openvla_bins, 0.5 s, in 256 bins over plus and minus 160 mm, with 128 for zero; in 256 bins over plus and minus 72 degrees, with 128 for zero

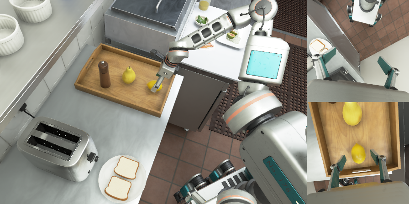R 16 -103 1207, -34 43 84, 27 -81 52, 91. L 146 366 710, -10 52 85, 43 79 -43, 144. Camera 1945, 10 -52 -85

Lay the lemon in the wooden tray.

142 102 81 128 128 128 255 128 128 128 128 128 128 255
